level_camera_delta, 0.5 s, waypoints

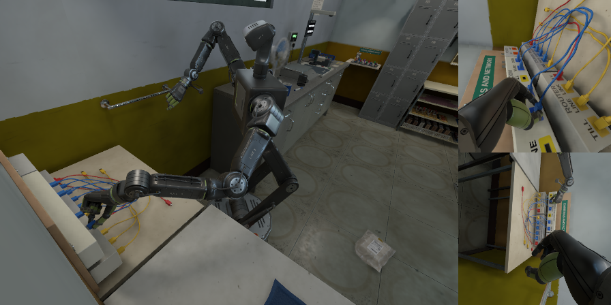R -295 516 1095, -68 73 -6, 10 1 -100, 13, tips 15 27 125, 15 67 125, 6 44 74, -10 40 66, -22 39 59. L -375 598 390, -41 74 -53, 78 -1 -62, 2, tips 17 -35 123, 16 -59 125, 7 -45 63, -10 -44 56, -22 -42 51. Base. Camera 763, 5 59 80, 100 -9 0

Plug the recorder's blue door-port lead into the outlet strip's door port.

R500500500500502500499t500500500i500500500m500500500r500500500l500500500 L499500495499502500498t502468485i507532483m500500500r500500500l500500500 B500500500
